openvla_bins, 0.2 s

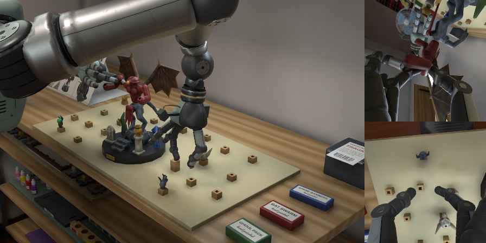R 4 90 1214, -14 95 27, -67 -29 69, 34, tips 0 -26 144, 23 102 129, 0 25 147, -23 102 129. L -187 -116 1396, 76 29 -58, 59 6 81, 10, tips 0 14 144, 23 -80 145, 0 -13 146, -23 -80 145. Base. Camera 638, 0 -92 -39

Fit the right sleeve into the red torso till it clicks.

128 128 128 128 128 128 69 128 128 128 128 128 128 128 128 128 128 128 128 129 130 127 129 129 129 0 128 128 128 128 128 128 128 128 128 128 128 128 128 128 128
